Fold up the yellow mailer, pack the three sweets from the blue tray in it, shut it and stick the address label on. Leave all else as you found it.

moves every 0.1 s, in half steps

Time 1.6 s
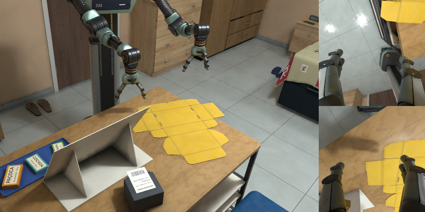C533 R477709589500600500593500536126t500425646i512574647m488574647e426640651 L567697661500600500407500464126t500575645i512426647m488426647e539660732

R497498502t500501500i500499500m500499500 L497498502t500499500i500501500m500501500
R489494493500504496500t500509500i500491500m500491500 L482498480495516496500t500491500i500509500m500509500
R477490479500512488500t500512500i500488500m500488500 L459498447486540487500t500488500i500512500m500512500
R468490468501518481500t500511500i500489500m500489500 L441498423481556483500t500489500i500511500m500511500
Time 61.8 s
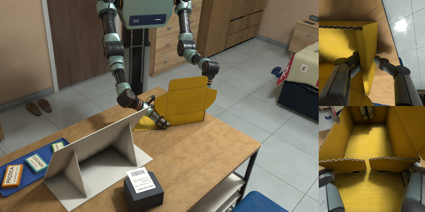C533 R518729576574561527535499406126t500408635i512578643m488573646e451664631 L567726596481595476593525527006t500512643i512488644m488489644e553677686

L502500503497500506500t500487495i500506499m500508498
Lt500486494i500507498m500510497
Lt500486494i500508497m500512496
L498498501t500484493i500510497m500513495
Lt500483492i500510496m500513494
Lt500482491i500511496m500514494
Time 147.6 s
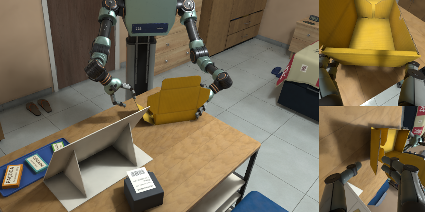C533 R474705571565575511569435533046t500467646i512530646m488530647e430674643 L558727600426561473468502595126t500581641i512411636m488417641e574689691

R488568500493504516500
R523552512491504517500 Lt500488505i500501501m500523508
R548514519490502515500
R555484520492502509500
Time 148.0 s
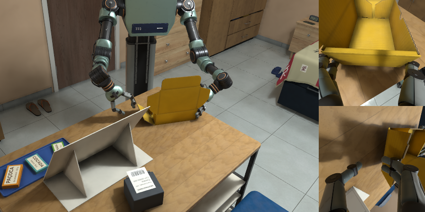C533 R476715572556582505576446535045t500468646i512530646m488530647e433681648 L558727600426561473468502595126t500581641i512410636m488417641e574689691

R555470520
R553468521498500501500
R553470521
R556478521
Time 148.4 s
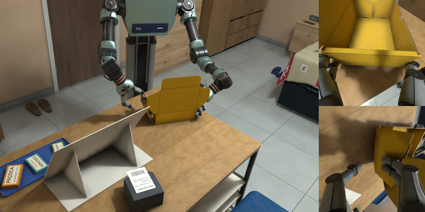C533 R488709576555584503578448536045t500468646i512530646m488530647e441683650 L558727600426561473468502595126t500581641i512410636m488417642e574689691

R558486522
R558496522
R558508522i500502501
R552522519
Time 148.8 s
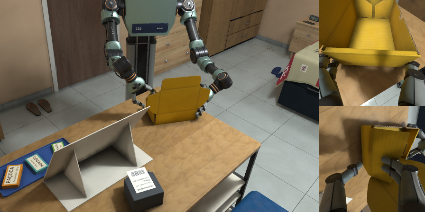C533 R501708581555583503577448536044t500468646i512529646m488530647e449684652 L558727600426561473468502595126t500581641i512410636m488417642e574689691

R539538517
R527548515
R512550514i500503501
R501540511
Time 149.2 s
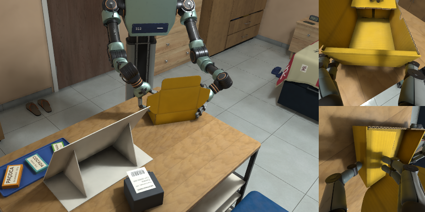C533 R507718583555583503577448536046t500468646i512532647m488530647e453687656 L558727600426561473468502595126t500581641i512410636m488417642e574689691

R498522508
hold
hold
R497508506494502515500m500495500
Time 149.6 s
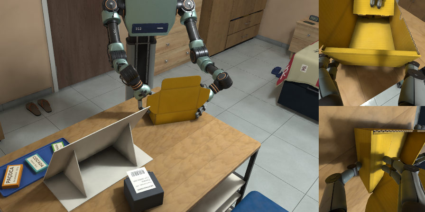C533 R507720584555583503577448536046t500468646i512533647m488530647e453689657 L558727600426561473468502595126t500581641i512410636m488417642e574689691

R494516510489506529500
R493520511487508535500m500499500
R493520511489508534500t500506499i500495499m500497499
R491514508493504520500t500507499i500494499m500496499 Li500501500m500524508
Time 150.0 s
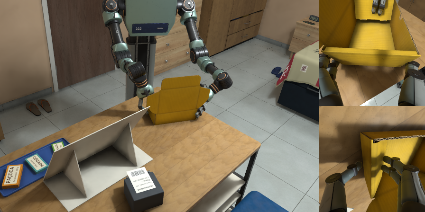C533 R506724586535593494588469535045t500469645i512533647m488529647e460691662 L558727600426561473468502595126t500581641i512410636m488417642e574689691

R489508504498500505500
R486504503502500499500t500504499i500494499m500495499
R486502503502500496500t500505499i500494499m500494499 Li500507504m500522508
Rt500505499i500493499m500493499
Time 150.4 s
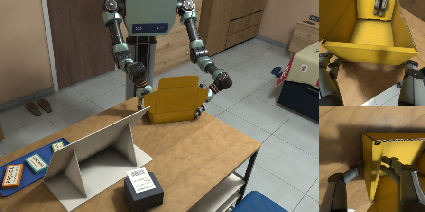C533 R504726587534594494589470534035t500475644i512529646m488526646e460692664 L558727600426561473468502595126t500575644i512411636m488430647e574689691

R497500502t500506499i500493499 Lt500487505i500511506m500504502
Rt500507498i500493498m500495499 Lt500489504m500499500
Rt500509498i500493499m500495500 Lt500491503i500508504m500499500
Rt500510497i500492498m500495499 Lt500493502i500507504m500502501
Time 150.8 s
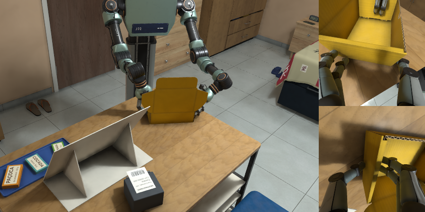C533 R503726587534594494589470534028t500478644i512525646m488521645e459692664 L558727600426561473467502595117t500562649i512419641m488436649e574689691

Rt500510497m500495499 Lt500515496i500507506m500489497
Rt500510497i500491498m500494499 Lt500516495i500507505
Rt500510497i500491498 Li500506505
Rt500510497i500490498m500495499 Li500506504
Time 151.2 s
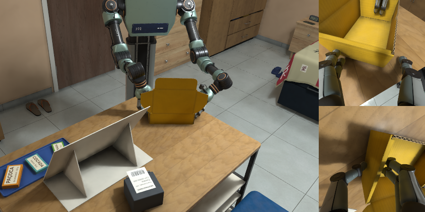C533 R503726587534594494589470534021t500481643i512522645m488517645e459692664 L558727600426561473467502594126t500575646i512422645m488426647e574689691

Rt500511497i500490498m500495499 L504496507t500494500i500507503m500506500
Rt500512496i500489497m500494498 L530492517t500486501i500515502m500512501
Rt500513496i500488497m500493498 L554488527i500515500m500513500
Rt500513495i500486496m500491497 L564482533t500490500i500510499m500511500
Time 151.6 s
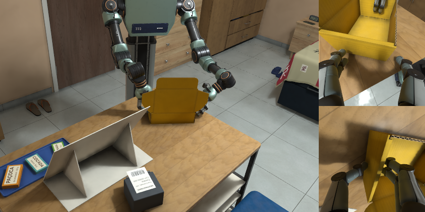C533 R503726587535594494589469534019t500484643i512522646m488517645e459692664 L564726603426561473467502595111t500564646i512435648m488436647e578689693

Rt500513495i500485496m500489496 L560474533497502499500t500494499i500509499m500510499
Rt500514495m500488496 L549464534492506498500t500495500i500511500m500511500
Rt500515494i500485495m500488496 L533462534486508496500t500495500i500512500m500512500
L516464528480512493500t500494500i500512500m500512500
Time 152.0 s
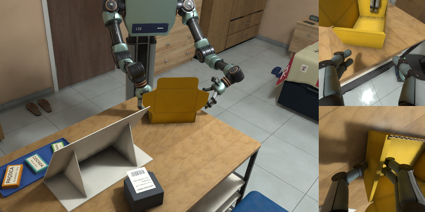C533 R503726587535594494589469534018t500484643i512521646m488517645e459692663 L574720609426561473470506595094t500558646i512445647m488447647e586689699

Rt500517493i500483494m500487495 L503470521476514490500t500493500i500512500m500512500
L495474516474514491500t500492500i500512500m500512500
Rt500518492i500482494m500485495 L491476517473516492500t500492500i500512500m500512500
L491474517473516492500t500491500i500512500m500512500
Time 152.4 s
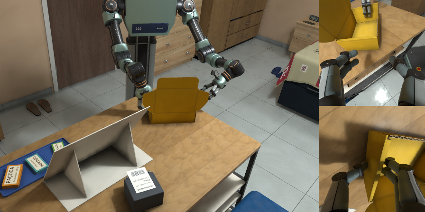C533 R503726587535594494589469534018t500484643i512521646m488516645e459692663 L575714614427560468482528594069t500548646i512461647m488463647e588692705

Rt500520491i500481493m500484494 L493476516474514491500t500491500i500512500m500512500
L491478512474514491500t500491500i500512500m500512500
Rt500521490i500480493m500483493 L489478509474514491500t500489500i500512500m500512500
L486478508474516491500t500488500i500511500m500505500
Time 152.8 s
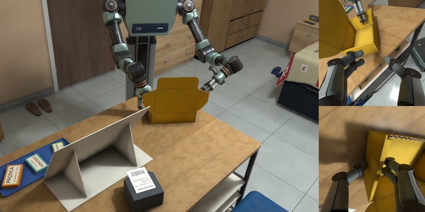C533 R503726587535594494589469534017t500484643i512521646m488516646e459692663 L573709616427559465495547588045t500538646i512475647m488477647e589694709

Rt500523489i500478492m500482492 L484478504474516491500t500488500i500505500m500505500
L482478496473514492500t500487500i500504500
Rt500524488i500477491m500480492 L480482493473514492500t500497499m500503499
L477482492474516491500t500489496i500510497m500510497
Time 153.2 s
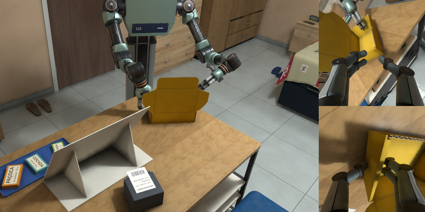C533 R503726587535594494589469534017t500484643i512521646m488516646e459692663 L570705616426556461507563577026t500524646i512481647m488481647e588695710

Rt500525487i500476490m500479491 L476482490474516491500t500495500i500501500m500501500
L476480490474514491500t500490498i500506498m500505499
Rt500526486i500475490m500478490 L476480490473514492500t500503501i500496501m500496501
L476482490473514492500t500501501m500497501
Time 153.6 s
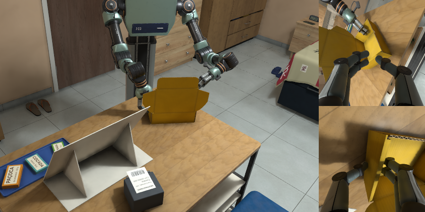C533 R503726587535594494589469534017t500484643i512521646m488516646e459692663 L565701613425552459520576561014t500517644i512486645m488486646e585696709

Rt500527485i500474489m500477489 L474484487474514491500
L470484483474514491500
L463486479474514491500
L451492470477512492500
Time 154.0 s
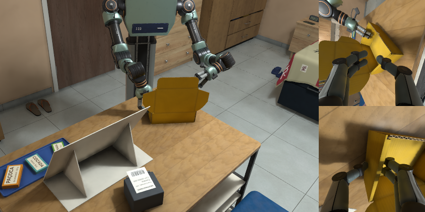C533 R503726587535594494589469534016t500485643i512520646m488516645e459692663 L558698610424549457531585543020t500519645i512482646m488483647e581697706

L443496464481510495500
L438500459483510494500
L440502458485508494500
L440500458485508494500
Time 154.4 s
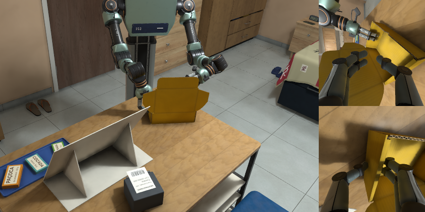C533 R503726587535594494589469534016t500485643i512520646m488516645e459692663 L546698601423546457537588529020t500519645i512482646m488483647e570696699

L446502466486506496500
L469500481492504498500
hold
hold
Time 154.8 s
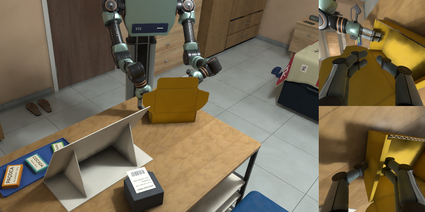C533 R503726587535594494589469534016t500485643i512520646m488516645e459692663 L538698596422545457539589522020t500519645i512482646m488483647e564695695

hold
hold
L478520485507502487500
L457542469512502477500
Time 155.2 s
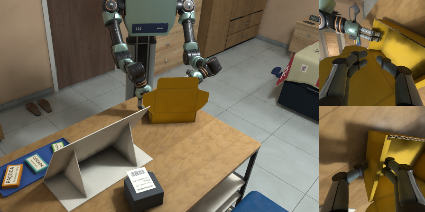C533 R503726587535594494589469534016t500485643i512520646m488516645e459692663 L537700595423549458543587523020t500519645i512482646m488483647e562694693

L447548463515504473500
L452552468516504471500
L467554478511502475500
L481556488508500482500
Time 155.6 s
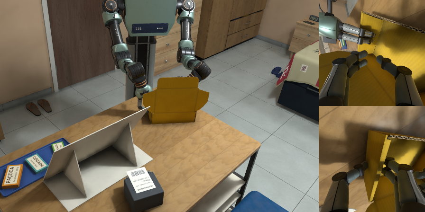C533 R503726587535594494589469534016t500485643i512520646m488516645e459692663 L528711588432565465558576530020t500519645i512482646m488482647e552688685

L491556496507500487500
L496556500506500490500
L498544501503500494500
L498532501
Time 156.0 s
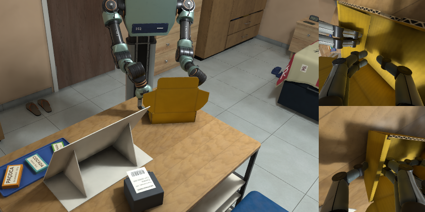C533 R503726587535594494589469534016t500485643i512520646m488516645e459692664 L526725587439573469565569533020t500519645i512482646m488482647e550687684

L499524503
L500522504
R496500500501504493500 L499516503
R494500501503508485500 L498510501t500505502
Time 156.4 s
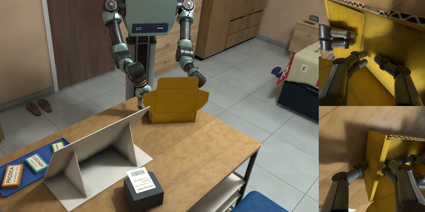C533 R503726587536593494589468533016t500485643i512520646m488516646e458692664 L527728587439573469565569533014t500513643i512482646m488482647e550687684

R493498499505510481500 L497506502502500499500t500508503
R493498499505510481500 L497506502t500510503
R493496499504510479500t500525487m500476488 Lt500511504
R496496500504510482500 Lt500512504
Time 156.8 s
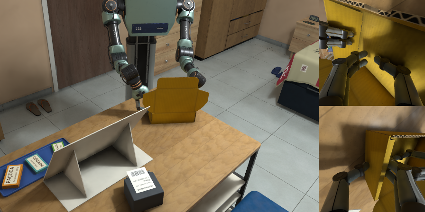C533 R502726587548587494585455526011t500487642i512517645m488515645e452695664 L527728587439573469565568533014t500513643i512482646m488482647e550687684

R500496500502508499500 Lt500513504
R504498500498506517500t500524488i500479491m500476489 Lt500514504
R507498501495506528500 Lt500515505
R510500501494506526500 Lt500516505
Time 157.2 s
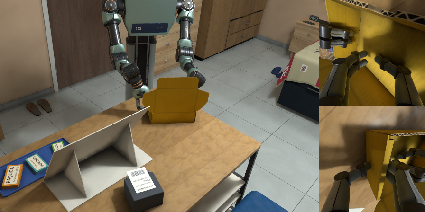C533 R502726587540591490590462521004t500490642i512512644m488511644e456694665 L526728587439573469565568533015t500515644i512482646m488482647e550687684

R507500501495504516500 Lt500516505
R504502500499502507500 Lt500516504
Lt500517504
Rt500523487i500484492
